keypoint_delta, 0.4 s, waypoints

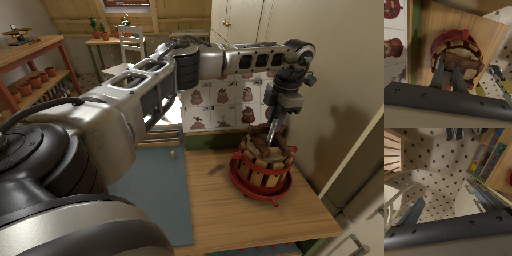R 433 110 -105, 0 100 0, -62 0 78, 110. L 249 330 456, 0 100 0, 13 0 -99, 19. Base. Head 52 37. Camera 539, 0 60 80, 100 0 0

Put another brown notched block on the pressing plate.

L500509500498499519503499481 B500500500
